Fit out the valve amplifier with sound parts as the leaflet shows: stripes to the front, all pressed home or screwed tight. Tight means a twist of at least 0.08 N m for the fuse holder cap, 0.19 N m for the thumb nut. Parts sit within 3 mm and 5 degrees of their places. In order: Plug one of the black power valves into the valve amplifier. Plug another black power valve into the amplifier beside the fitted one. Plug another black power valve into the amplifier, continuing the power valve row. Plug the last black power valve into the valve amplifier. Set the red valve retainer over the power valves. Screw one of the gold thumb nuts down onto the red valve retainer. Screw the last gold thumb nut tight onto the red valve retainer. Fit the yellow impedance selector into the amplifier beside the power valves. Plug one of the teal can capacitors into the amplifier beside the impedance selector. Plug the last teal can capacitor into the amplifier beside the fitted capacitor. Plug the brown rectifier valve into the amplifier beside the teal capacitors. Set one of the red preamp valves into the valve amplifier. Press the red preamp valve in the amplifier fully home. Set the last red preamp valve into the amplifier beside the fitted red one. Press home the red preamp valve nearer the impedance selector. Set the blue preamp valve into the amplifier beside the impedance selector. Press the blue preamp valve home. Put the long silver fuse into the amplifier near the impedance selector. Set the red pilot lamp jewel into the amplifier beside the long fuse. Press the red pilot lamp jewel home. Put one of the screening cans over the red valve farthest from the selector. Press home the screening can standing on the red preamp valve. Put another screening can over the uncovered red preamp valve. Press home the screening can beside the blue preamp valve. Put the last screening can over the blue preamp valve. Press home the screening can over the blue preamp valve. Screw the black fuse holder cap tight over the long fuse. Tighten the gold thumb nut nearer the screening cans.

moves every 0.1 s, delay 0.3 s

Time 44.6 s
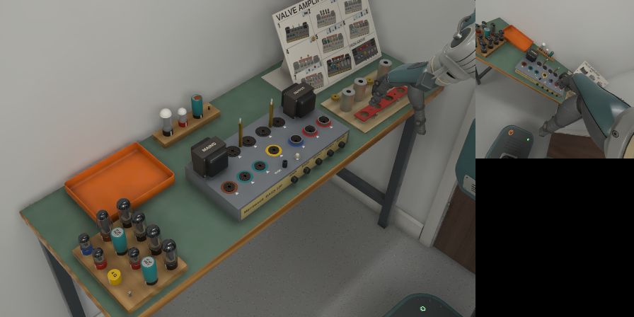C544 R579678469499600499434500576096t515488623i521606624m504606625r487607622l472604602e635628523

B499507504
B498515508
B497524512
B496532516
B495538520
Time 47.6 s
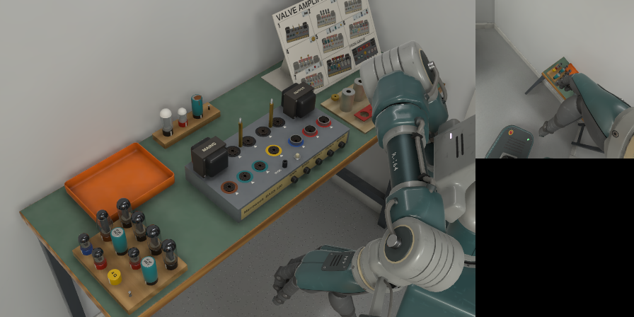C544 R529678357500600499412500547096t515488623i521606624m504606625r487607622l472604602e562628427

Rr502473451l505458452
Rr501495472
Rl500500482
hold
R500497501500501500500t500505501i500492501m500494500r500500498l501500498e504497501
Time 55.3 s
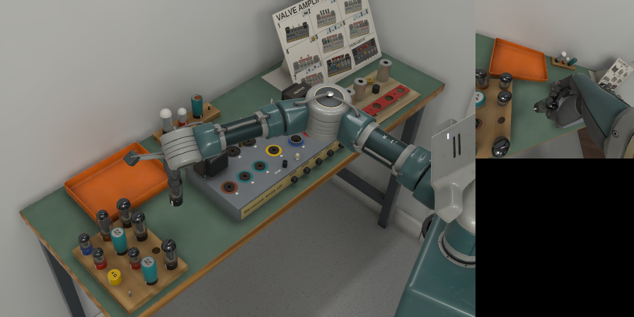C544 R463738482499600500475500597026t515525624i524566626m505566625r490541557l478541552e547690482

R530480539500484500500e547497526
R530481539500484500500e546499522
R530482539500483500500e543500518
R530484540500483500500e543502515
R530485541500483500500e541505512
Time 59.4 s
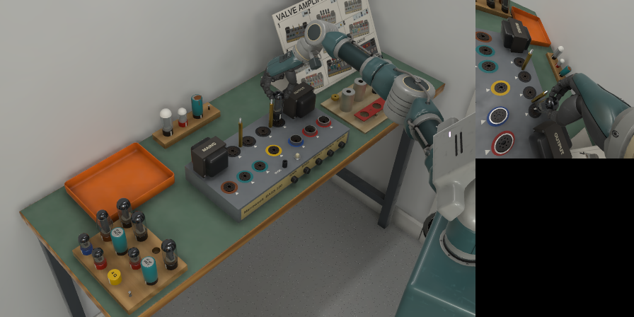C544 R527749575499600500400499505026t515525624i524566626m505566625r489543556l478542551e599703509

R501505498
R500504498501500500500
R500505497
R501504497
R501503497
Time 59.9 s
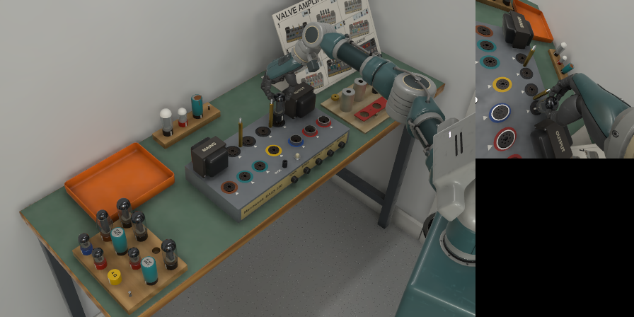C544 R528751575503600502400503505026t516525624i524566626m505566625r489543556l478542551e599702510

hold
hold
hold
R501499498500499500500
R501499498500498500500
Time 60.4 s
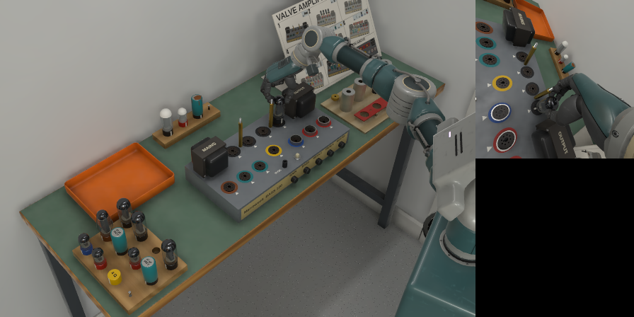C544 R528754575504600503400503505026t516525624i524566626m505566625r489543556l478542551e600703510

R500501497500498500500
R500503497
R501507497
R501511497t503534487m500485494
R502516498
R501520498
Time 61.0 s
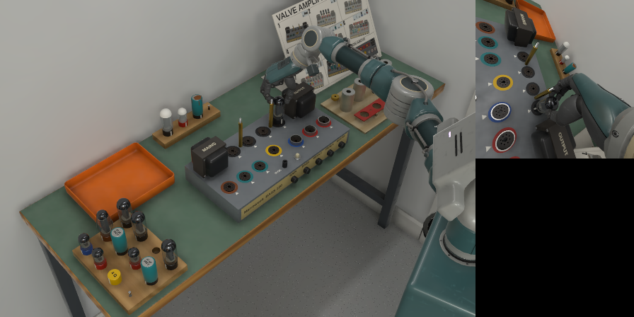C544 R528754575503600502400503503026t516525624i524566626m505566625r489543556l478542551e598704509

hold
R502518498
hold
hold
R502508498t502519495i498491497m500492497
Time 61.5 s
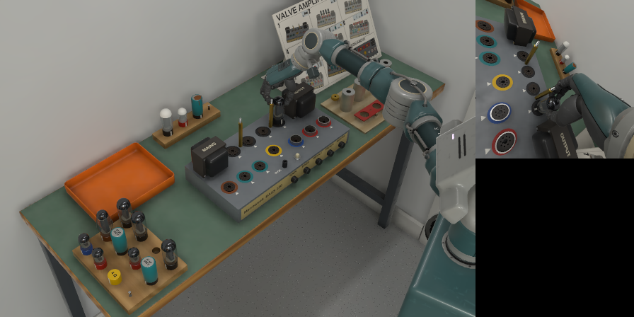C544 R528756575502600503400502503026t515524624i524565625m505565624r489543556l478542551e597705509

R502501498t500501500i500500501m500499500
R501499498t500499500i500501500m500501500
R502497497t500499500i500501500m500502500
R502492496t500499499i500502499m500502500
R502485497t500498500i500502500m500503500
R501478496t500493500i500510500m501509501r500498504l501498502
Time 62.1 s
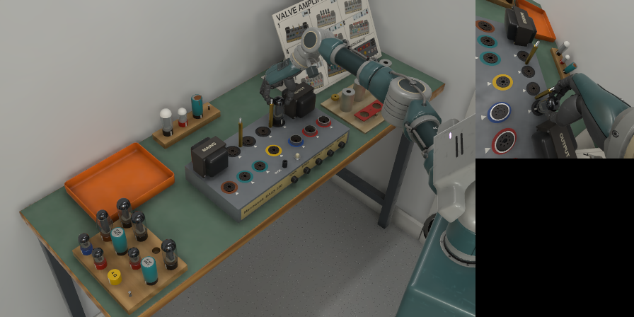C544 R528756575503600502400503503029t515522624i525566626m505566624r489543556l478542551e597705509

R499475494500501500500i499514500m501510501r500499503l500499503
R492476484500505500500r500498507l501498506
R486478472500508500500i499504500r500500504l500500504
R481482462501511500500i500499500r500500504l500500502e525492502
R477487456500514501500r500500502l500500502e520492500
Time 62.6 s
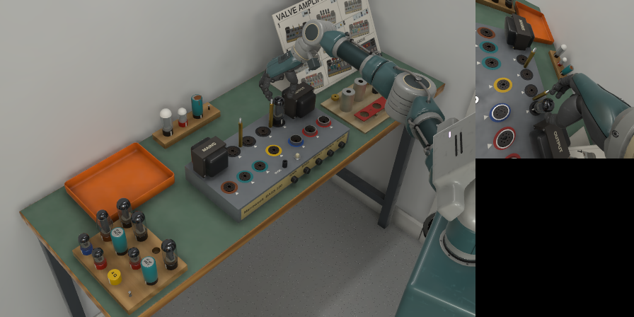C544 R528748574503600502400503503044t515516624i524576626m506575625r490542558l478540553e599701510

R474491453500515501500i500498500r500500502
R474493453500516501500i500499500r500500502
R474495453500516501500l501500501
R474496453499515501500r500499501
R474497452499515500500
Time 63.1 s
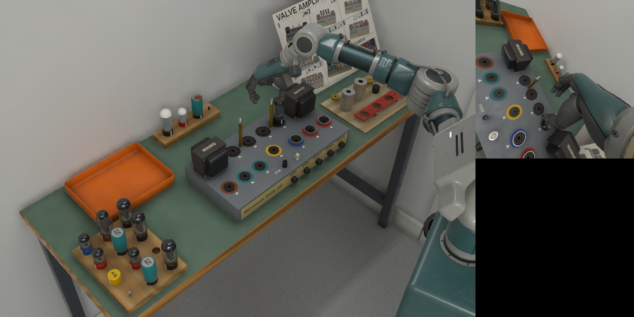C544 R519740557503600502402503522050t515514624i524580625m506578625r490541564l478540557e611697510

R474499452500516500500r500499501l500499501e479495500
R474500453500516501500e475494498
R474501453500516501500e470494497
R475501454500516500500
R474500453500515501500
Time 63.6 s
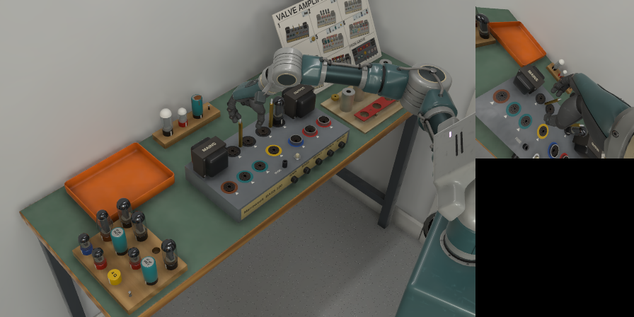C544 R504738532503600502413502549049t515514624i524579625m506578625r490540565l479540559e605696510

R474503453500515501500
R475504453500515500500
R475504453500515500500
R474505454500516501500
R474506454500516501500e452498476
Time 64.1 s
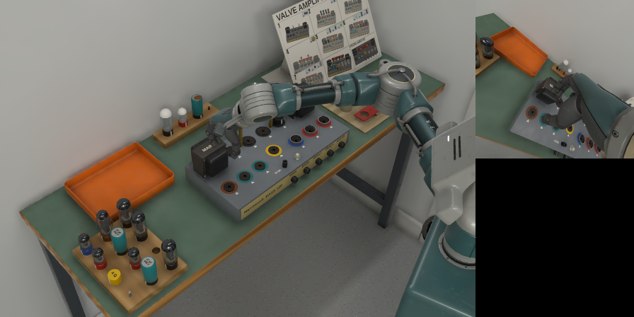C544 R490738507501600501430500571049t515514624i524579625m506578625r490540566l478539560e586694507

R474507454500515501500
R475508454501515500500
R475511454501515500500
R475512455500514501500
R476515456500514501500e461510458
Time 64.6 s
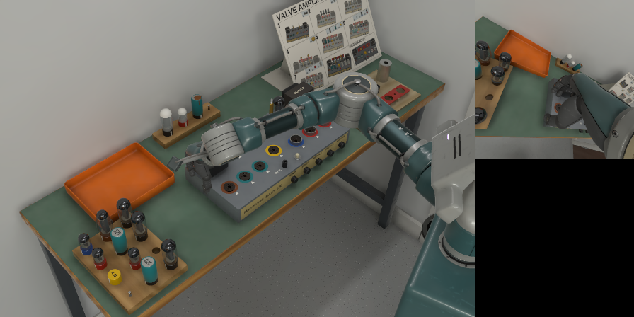C544 R476741482501600500454500589049t515514624i524579625m506578625r490540566l478539560e561693494

R479519461500513501500e467510459
R483522467501510501500
R490522480501506500500
R496518491500503500500
R500511498
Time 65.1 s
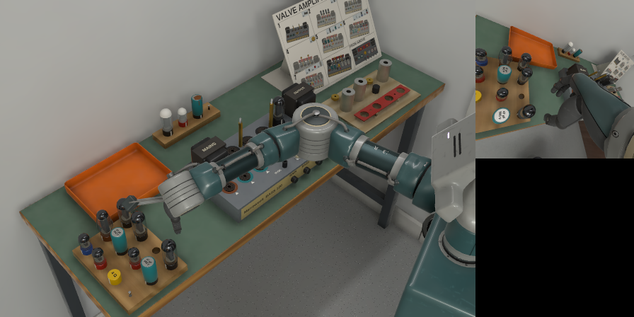C544 R462750456500600500481500598049t515514624i524579625m506578625r490540566l478539560e539698473

hold
hold
hold
hold
hold
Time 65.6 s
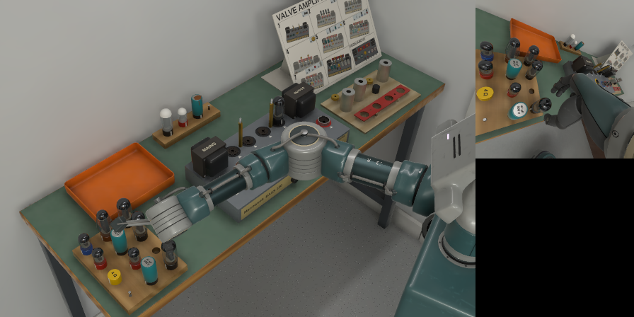C544 R459758451500600501488499599049t515514624i524579625m506578625r490540566l478539560e535703466

hold
R500500500
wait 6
R500507499t500505500i500495500m500495500
R500514499
R500517499499500500500t500505500i500495500m500495500
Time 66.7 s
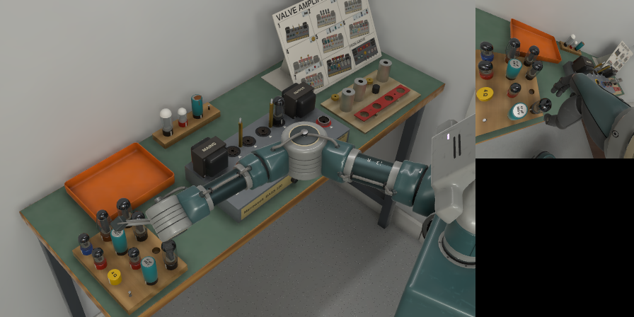C544 R459758451500600501487499599049t515514624i524579625m506578625r490540566l478539560e535703466

R500515499t500504500i500495500m500495500
R501509499t500504500i500495500m500495500
R501503498i500495500m501495500
Rt500504500i500494500m501495500
Rt500504500i500494500m500495500
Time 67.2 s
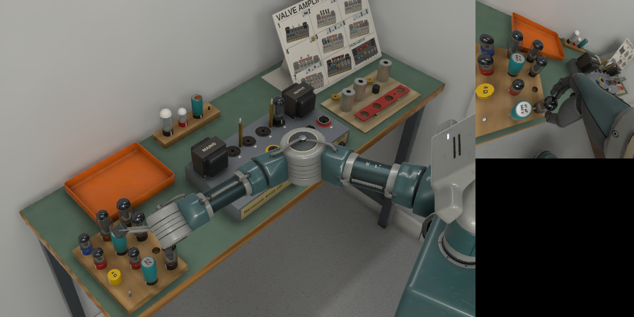C544 R459765451500600500487500599036t515520624i524572626m506571625r490540566l478539560e535707465

Rt500501500i500499500m500499500
Rt501511498i499495498m499496498r500500499l501501499
Rt502522494i498490497m500492496r500500497l501500497
Rt503529491i498486496m499488495l501501497
Ri498486496r500500497
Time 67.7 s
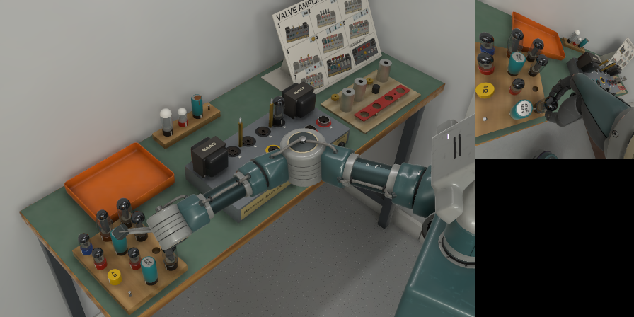C544 R459765451500600500487500599031t515521625i524568626m506567626r490540566l478539560e535707465

Rt503528491i498484495m500487495r500500497l501501498
Rm500487495l500500498
Rr500500497l500500498
Rt502528491r500500497l500500498
hold
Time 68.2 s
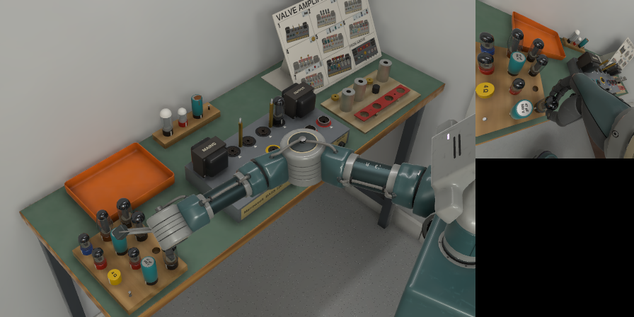C544 R459765451500600500487500599027t515524624i524568625m506566625r490540562l479540556e535707465

Rr500501497l500501498
R501498499t504531489i498483495m500486495l500501498
R501489499t504534487i497482494m500485494
R501478500r500501499l500501499
R504464505500497501500i497482494m499484493l500501499e504480510
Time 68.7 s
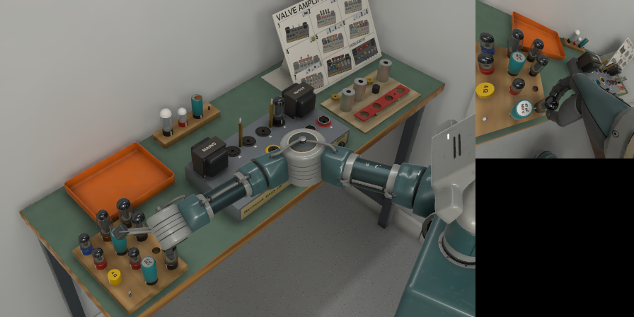C544 R459765451500600500487500599027t514524624i524567625m506565625r490540558l478541553e535707465

R508455511500495500500r500501499e509472518
R512453521500492500500r500501499
R516459529500488500500
R520463536500485500500
R522469539500484500500
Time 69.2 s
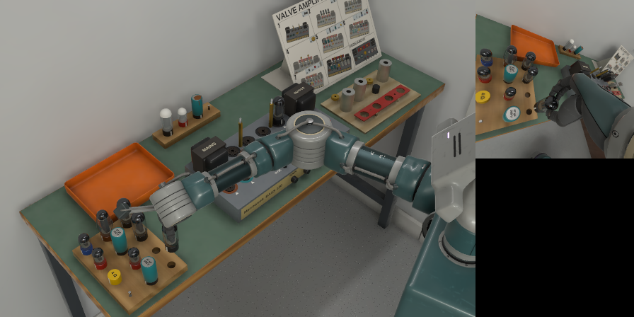C544 R460751454499600500484500599027t514524624i524567625m506565625r490542556l478542551e537699470

R523473541500483500500e541487536
R524477542500483500500e543490533
R525480543500482500500e545494530
R524483543500482500500e547499527
R524486544500482500500e547501523
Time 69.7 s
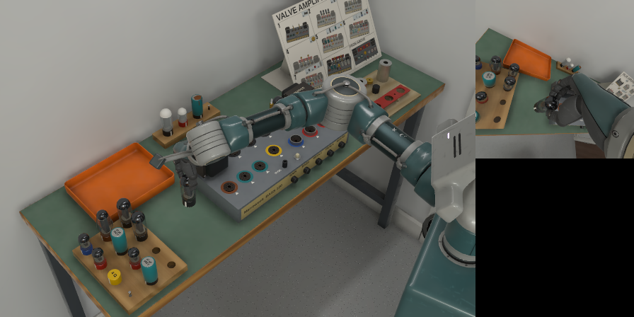C544 R472731476499600500455500589027t514524624i524567625m506565625r490542556l478542551e555690490

R524488544501482500500e545503519
R525490544501482500500e542504515
R525493544500482500500e540506512
R524495544500482500500e537507509
R524497544500481500500e532507506
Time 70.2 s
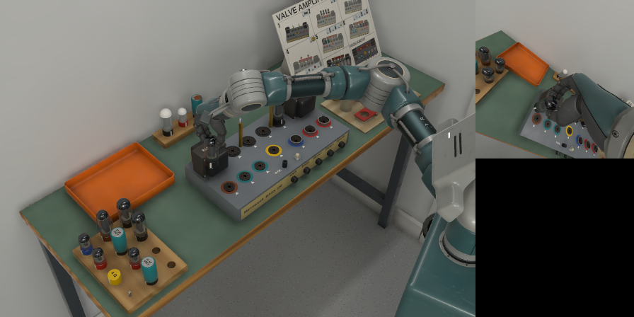C544 R483724499499600500430499571027t514524624i524567625m506565625r490542556l478542551e580688504

R525499544500481500500t505534487i497481494r499501500e527509505
R525501544500482501500e524507503
R525505544501482501500
R525507544501481500500
R524510544500481500500
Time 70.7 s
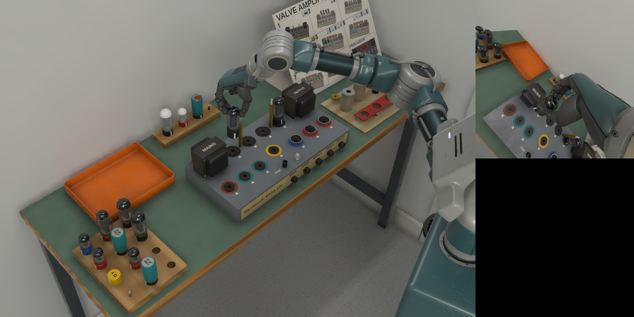C544 R496722524499600500410500544027t515524624i524567625m506565625r490542556l478542551e599692509

R524515543501482500500
R523522541501483500500
R521528537501483500500
R517536530501486500500
R513541522501490500500
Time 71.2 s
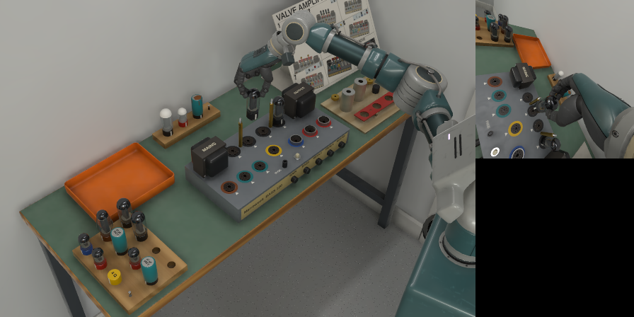C544 R510728551499600500400499508027t515524624i524567626m506565625r489543556l478542551e603696510

R508536511501495500500e485511498
R503526502
R502513498
hold
hold
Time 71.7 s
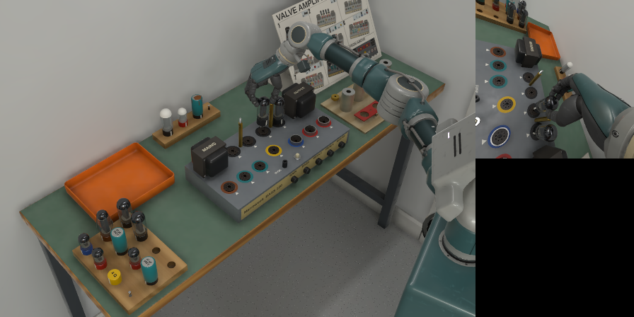C544 R516748564499600500401499490027t515524624i524567626m506565625r489543556l478542551e595703509

R500498498
hold
R501498498500499500500
hold
hold
R500499497
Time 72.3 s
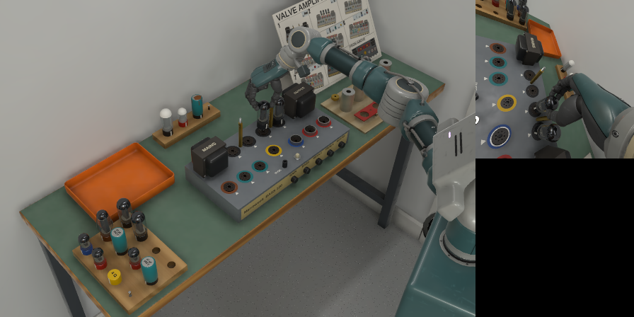C544 R516750565499600500401499490027t515524624i524567626m506565625r489543556l478542551e595704509

hold
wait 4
R501498497
hold
hold
hold
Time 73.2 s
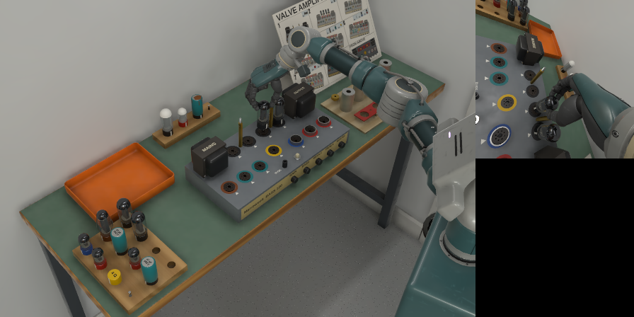C544 R517750564499600500401499489027t515524624i524567626m506565625r489543556l478542551e595704509

R501499498500501499500
R501500498500501497500
R500502497500501497500
R500503497
R501504497
R501504498
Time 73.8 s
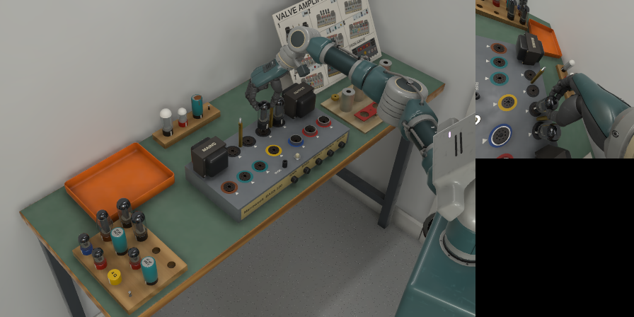C544 R517750564501600500400501490027t515524624i524567626m506565625r489543556l478542551e594704509

R501503498
R501503497
R501502497
R501501498
hold
